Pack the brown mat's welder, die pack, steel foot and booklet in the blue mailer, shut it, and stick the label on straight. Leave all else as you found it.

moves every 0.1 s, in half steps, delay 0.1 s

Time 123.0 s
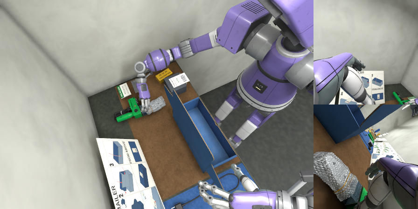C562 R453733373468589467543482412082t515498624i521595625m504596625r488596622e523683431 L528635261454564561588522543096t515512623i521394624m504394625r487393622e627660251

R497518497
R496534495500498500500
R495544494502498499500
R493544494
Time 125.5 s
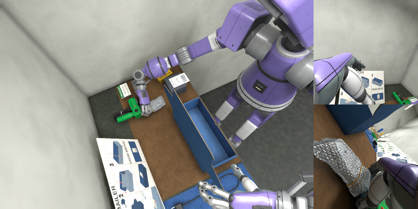C562 R451747370470589466546482413066t515511624i521597626m504587625r487584622e519685420 L528635261454564561588522543096t515512623i521394624m504394625r487393622e627660251

Rt500503500
Rt500504500i500497501m500498500r500502500
Rt501516498i500490501m500494499
Rt502528494i500483501m500491498r501500500
Rt502530493i500483501m500490499r500497500
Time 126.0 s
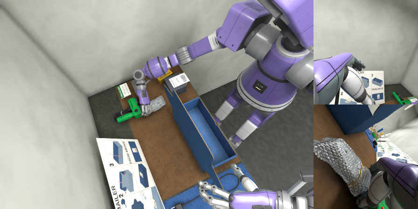C562 R451747371470589466545482413060t515515624i521594626m504586625r487586622e519685420 L528635261454564561588522543096t515512623i521394624m504394625r487393622e627660251

R500500500t503531492i500484500m500488498r500496500
Rr500496500
Rr500496500
Rt502531492i501489501m500487498
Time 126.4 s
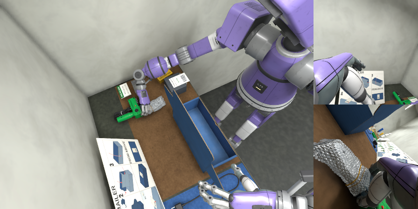C562 R451747371469589466545483413056t515516624i520589626m504586625r488585622e519685420 L528635261454564561588522543096t515512623i521394624m504394625r487393622e627660251

R500498500
R500486500
R500472500
R499454498
R500446500
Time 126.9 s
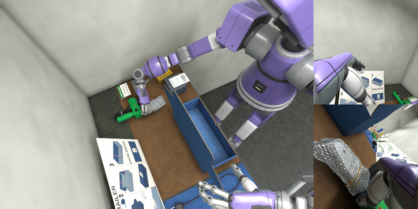C562 R451744371470589466545482413055t517517625i520588626m505585625r488584622e519685421 L528635261454564561588522543096t515512623i521394624m504394625r487393622e627660251

R501446502t498530492
R501456502
R500474500
R500488500
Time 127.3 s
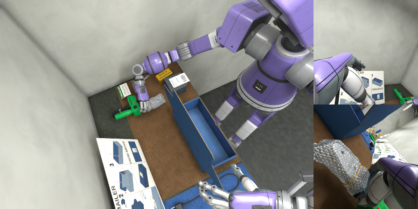C562 R451735371470589466545482413054t517517625i520588626m505585625r488583622e520683426 L528635261454564561588522543096t515512623i521394624m504394625r487393622e627660251

hold
hold
R501472502501502502500t497530492i502491500m499487498
R499450507503506503500
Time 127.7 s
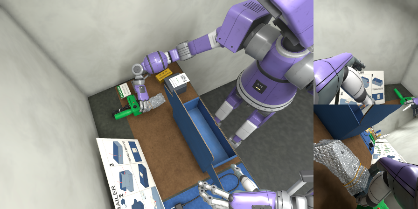C562 R451735371470589466545482413054t517517625i520588626m505585625r488583622e520683426 L528635261454564561588522543096t515512623i521394624m504394625r487393622e627660251

R494440516506514504500
R490450526508522503500
R485456540510530502500t498529492r501496499e516478550
R478460549511534504500e513474549
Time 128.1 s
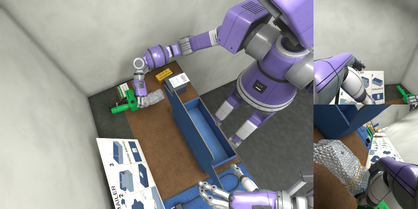C562 R449724375465590474535487407054t516517625i520587626m505586625r488584622e522681433 L528635261454564561588522543096t515512623i521394624m504394625r487393622e627660251

R476462555512534501500e509474544
R477468552510532498500e501474532
R480474539510524493500
R486478526508516494500
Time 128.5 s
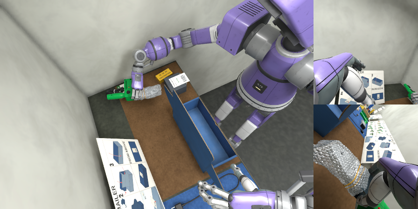C562 R444718386462592490512494401054t516517625i520587626m505585625r488584621e524676442 L528635262454564561588522543096t515512623i521394624m504394625r487393622e627660251

R495492513
R500494504503502501500
hold
hold
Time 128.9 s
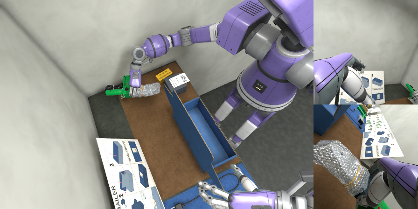C562 R443716388464593494507496400054t515517624i520587626m505586625r488584621e523673443 L528635261454564561588522543096t515512623i521394624m504394625r487393622e627660251

B499501500
B494505497
B483512491
B471520485
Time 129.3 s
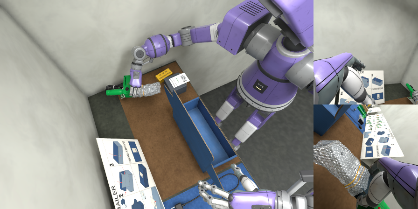C562 R444717389464593494506496400054t515517624i520587626m505586625r488584621e524673443 L529635262455564562588522542096t515512623i521394624m504394625r487393622e628660251

B461527480
B455532477
B454533476
B455532477
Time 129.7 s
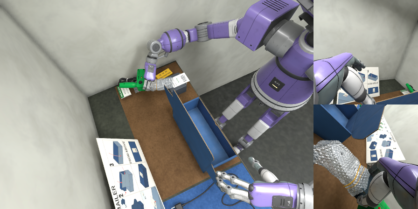C562 R467716400463593496501496400054t515517624i520587626m505586625r488584621e546673448 L544635268458564564590522537096t515512623i521394624m504394625r487393622e640660251

B462527480
R500496500t498529492i503492501r500496500 B472519486
R496500500502500499500 B484511492
R491502500
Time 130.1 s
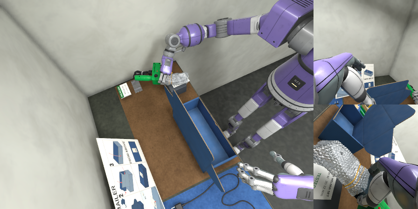C562 R487716408463593498495496400054t515517624i521588626m505586625r488584621e571673453 L558634272461564566592523532096t515512623i521394624m504394625r487393622e653660250

hold
hold
hold
hold
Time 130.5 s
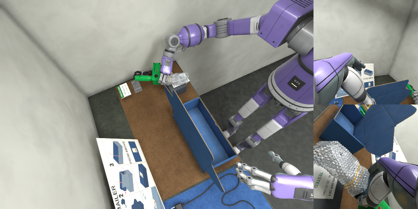C562 R486717408464593499495497400055t515517624i521588626m505586625r488584622e573673453 L556635272462564566592522532096t515512623i521394624m504394625r487393622e654660250

hold
hold
hold
R518490485500508504500
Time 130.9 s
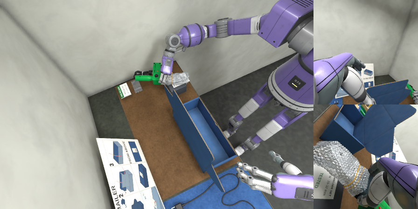C562 R487716408463593499495497400055t515517624i521588626m505586625r488584622e573673453 L557635272462564566592522532096t515512623i521394624m504394625r487393622e654660250

R539482469500516509500
R563474450500520511500
R572466437504522509500
R578466425506524504500e534516507
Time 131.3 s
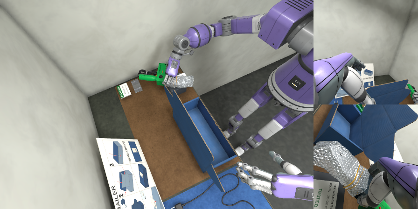C562 R496713401459591503484496401055t514517624i521588626m505586625r488584622e580674457 L557635272462564566592522532096t515512623i521394624m504394625r487393622e654660250

R574468421508526499500
R566476418509530496500t500529492m498487498
R556480420509534496500
R550484421507536497500e478552431
